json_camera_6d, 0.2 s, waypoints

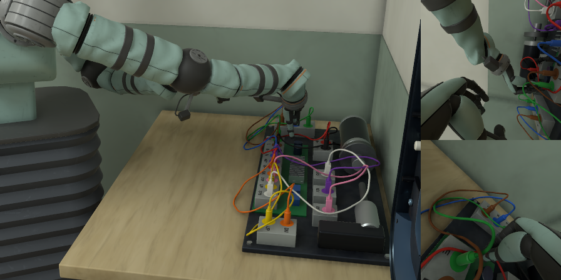R 206 -16 1525, -1 92 39, 34 -37 86, 0, tips 9 38 105, 15 42 105, 5 38 53. L 71 -114 1483, 54 30 79, -81 42 40, 29, tips 13 -11 91, 13 -68 91, 5 -36 62. Base. Camera 1484, 1 -92 -40
{"right": {"position": [0.206, -0.016, 1.525], "rotation": [-0.940, -0.140, 0.312, 0.342, -0.368, 0.865], "gripper": 0.000, "thumb": [0.009, 0.038, 0.105], "index": [0.015, 0.042, 0.105], "middle": [0.005, 0.038, 0.053]}, "left": {"position": [0.071, -0.114, 1.483], "rotation": [0.209, 0.855, -0.474, -0.815, 0.420, 0.399], "gripper": 0.029, "thumb": [0.013, -0.011, 0.091], "index": [0.013, -0.068, 0.091], "middle": [0.005, -0.036, 0.062]}, "base": [0.000, 0.000, 0.000]}

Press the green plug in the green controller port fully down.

{"right": {"position": [0.206, -0.016, 1.524], "rotation": [-0.940, -0.141, 0.312, 0.342, -0.368, 0.865], "gripper": 0.000, "thumb": [0.013, 0.029, 0.104], "index": [0.014, 0.050, 0.104], "middle": [0.005, 0.035, 0.058]}, "left": {"position": [0.071, -0.114, 1.483], "rotation": [0.210, 0.855, -0.474, -0.815, 0.421, 0.399], "gripper": 0.029, "thumb": [0.013, -0.010, 0.091], "index": [0.013, -0.068, 0.091], "middle": [0.005, -0.037, 0.062]}, "base": [0.000, 0.000, 0.000]}
